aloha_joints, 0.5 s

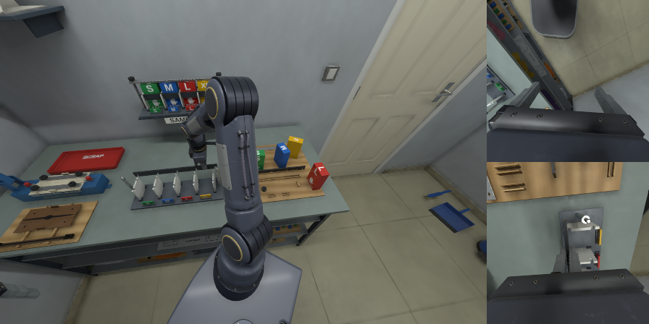R joints 17 20 -15 102 -17 50 -54, 393 -428 141, -1 0 -100, -56 83 0, 5. L joints -15 12 2 98 -20 77 24, 409 175 302, 0 0 -100, 0 100 0, 110. Torso joints 567. Base. Head -63 49. Camera 8 -70 737, 29 -59 -75, -89 -45 0
[-0.269, 0.212, 0.043, 1.707, -0.351, 1.349, 0.411, 1.00, 0.288, 0.343, -0.261, 1.774, -0.289, 0.878, -0.951, 0.04, 0.567, 0.000, 0.000, 0.000, -1.106, 0.854]

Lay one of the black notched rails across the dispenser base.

[-0.268, 0.211, 0.043, 1.707, -0.350, 1.349, 0.410, 1.00, 0.266, 0.372, -0.253, 1.780, -0.290, 0.851, -0.912, 0.00, 0.567, 0.000, 0.000, 0.000, -1.104, 0.854]
